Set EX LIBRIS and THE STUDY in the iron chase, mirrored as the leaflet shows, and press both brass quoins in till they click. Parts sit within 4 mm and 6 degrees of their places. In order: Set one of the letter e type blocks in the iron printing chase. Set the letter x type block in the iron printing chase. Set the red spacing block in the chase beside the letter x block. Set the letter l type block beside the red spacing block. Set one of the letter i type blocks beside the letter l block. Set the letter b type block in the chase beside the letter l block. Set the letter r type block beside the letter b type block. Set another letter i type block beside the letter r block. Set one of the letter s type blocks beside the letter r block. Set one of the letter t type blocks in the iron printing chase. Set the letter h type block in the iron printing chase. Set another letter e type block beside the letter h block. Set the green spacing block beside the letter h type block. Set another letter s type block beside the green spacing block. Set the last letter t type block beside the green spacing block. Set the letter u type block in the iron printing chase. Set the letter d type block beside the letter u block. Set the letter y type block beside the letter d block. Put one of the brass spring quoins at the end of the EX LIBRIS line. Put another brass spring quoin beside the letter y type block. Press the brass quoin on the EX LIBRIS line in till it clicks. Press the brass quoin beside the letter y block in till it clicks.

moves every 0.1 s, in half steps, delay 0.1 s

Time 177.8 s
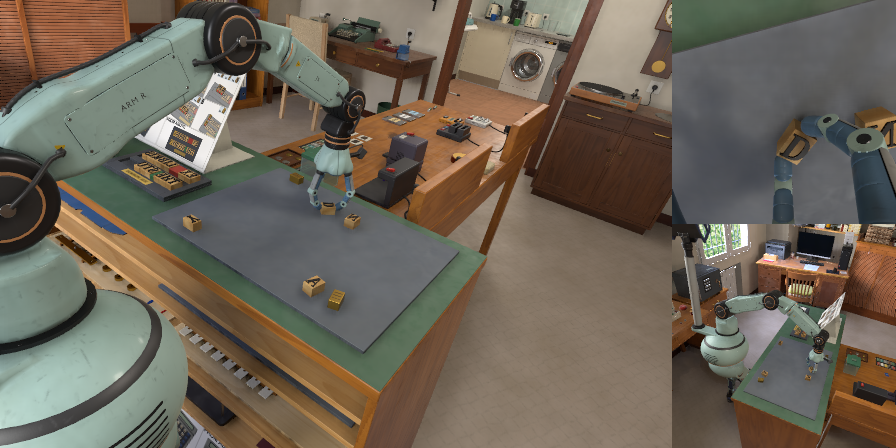C531 R512629494500600500520500402094t500389626i524512647m477512647e459533434

Ri492499498
Rm508500498
hold
R500498500
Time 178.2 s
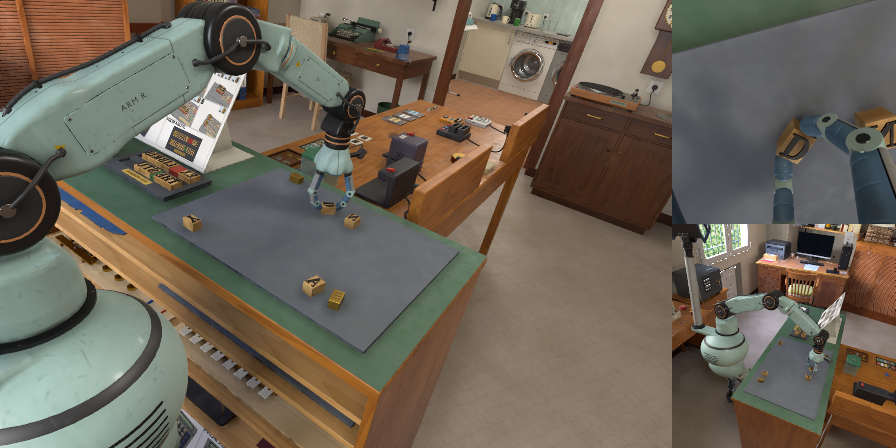C531 R512629494500600500520500402093t500389626i524512647m478512647e459533434

R500480500
R493462501500498500500
R464448505500480500500
R433446512499460499500
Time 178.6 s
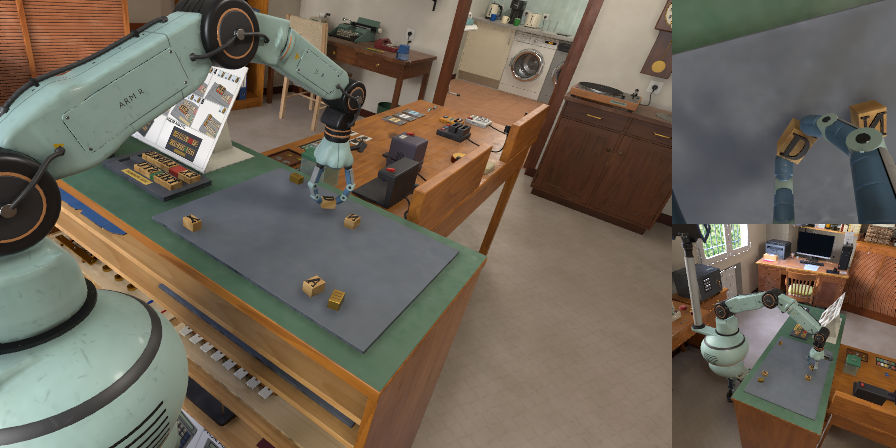C531 R511623494500600500522501403093t500389626i524512647m478513647e458530434

R408462515500440497500
R400484517501426499500
R401496516500418500500
R408500515499418499500
